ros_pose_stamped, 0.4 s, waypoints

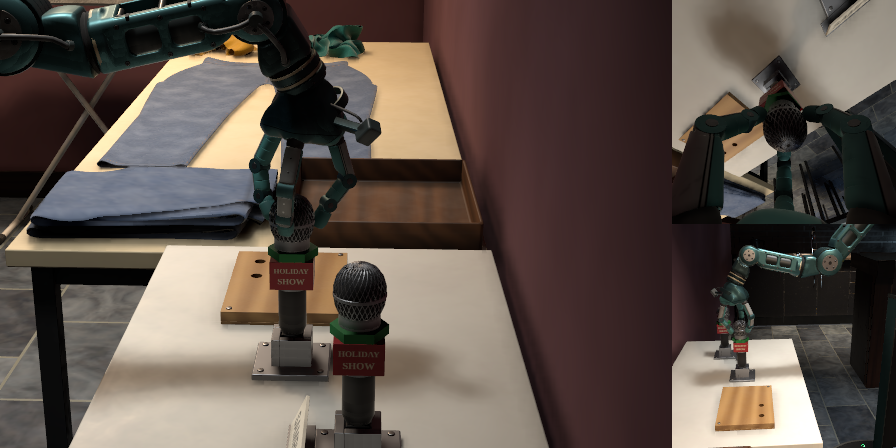R 565 -161 188, -13 0 -99, -99 3 13, 48, tips 0 -32 152, 29 17 152, -28 16 152. Base. Camera 157 -1304 605, 35 87 -33, 93 -37 1
pose: {position: {x: 0.5652, y: -0.1608, z: 0.1880}, orientation: {x: 0.694, y: -0.717, z: -0.047, w: 0.046}}
gripper: {position: 0.0483}
thumb: {thumb_x: 0.0000, thumb_y: -0.0318, thumb_z: 0.1522}
index: {index_x: 0.0289, index_y: 0.0167, index_z: 0.1523}
middle: {middle_x: -0.0279, middle_y: 0.0161, middle_z: 0.1522}
base: {forward: 0.0000, left: 0.0000, turn_left: 0.000}

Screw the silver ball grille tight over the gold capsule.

pose: {position: {x: 0.5641, y: -0.1610, z: 0.1880}, orientation: {x: 0.904, y: -0.422, z: -0.027, w: 0.061}}
gripper: {position: 0.0568}
thumb: {thumb_x: 0.0000, thumb_y: -0.0363, thumb_z: 0.1522}
index: {index_x: 0.0322, index_y: 0.0188, index_z: 0.1523}
middle: {middle_x: -0.0311, middle_y: 0.0182, middle_z: 0.1522}
